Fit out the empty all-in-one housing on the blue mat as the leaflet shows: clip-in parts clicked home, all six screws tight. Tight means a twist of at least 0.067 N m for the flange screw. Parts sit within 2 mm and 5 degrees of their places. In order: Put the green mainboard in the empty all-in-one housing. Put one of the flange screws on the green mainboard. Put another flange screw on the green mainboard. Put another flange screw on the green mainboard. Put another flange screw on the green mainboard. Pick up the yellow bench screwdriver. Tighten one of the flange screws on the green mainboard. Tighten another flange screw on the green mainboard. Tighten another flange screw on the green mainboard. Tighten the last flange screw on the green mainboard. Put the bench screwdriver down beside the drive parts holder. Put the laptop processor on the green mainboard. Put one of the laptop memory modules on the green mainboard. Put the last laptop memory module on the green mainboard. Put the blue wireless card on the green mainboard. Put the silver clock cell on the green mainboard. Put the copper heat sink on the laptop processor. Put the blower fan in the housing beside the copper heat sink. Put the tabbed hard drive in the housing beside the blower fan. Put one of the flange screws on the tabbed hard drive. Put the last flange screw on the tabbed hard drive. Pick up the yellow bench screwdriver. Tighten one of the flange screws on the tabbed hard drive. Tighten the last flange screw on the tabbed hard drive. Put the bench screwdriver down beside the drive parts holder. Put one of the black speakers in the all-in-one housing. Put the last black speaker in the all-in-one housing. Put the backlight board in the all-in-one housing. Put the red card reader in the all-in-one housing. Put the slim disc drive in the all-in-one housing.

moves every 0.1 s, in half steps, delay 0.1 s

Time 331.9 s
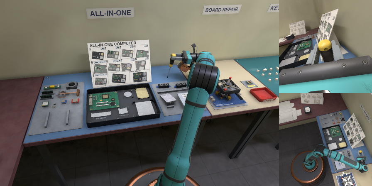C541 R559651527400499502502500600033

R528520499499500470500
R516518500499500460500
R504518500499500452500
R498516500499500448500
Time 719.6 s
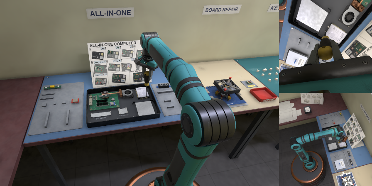C541 R515654465500600500423500564031

R499502504500654500500
R500502504501656498500
R500502504501656498500
R501502504500656500500
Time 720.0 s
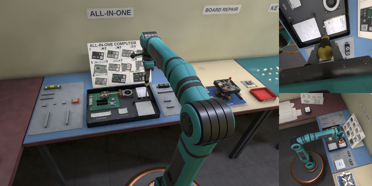C541 R515654465500600500496500600031

R504502504500656500500
R505502503500652500500
R505502502500614500500
R503502500500570500500
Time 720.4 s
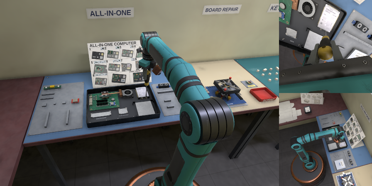C541 R515654466500600500570500572031

hold
hold
hold
hold
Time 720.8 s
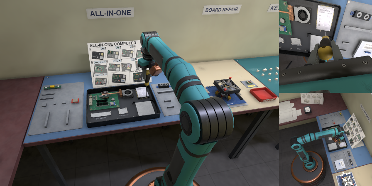C541 R515654466500600500582500557031

R501500498500498500507
R501498498500492500500
R501492498500490500500
R501486498
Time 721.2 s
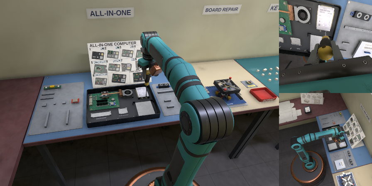C541 R515654466500600500581500558031

R501470498
R501456498500496500500
R506444505500494500500
R515440516501490498500
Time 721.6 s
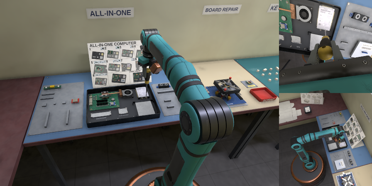C541 R515650467500600500579500561031

R535448543504478495500
R558464569503464492500
R581482599503448487500
R600492621502434483507
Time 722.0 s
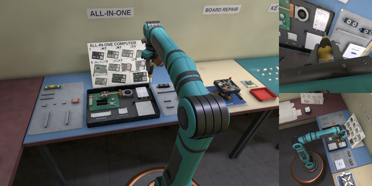C541 R521643474502600501571498571031

R611498634502422479500
R617502639502414476500
R619502641499410475500
R619502641497408473500
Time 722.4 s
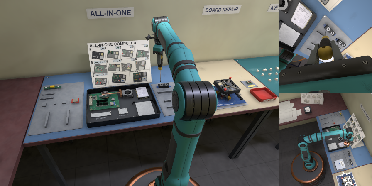C541 R538643495512599504535492593031

R617502642494412473500
R613504637493416473500
R604506625493428476500
R593510611493440480500
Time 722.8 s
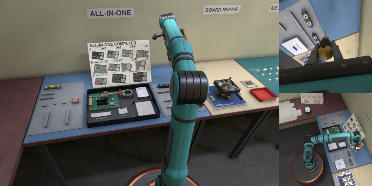C541 R556643517522597509488494599031

R574520588495454483500
R555532566495466486500
R533552540
R516568519500488496500
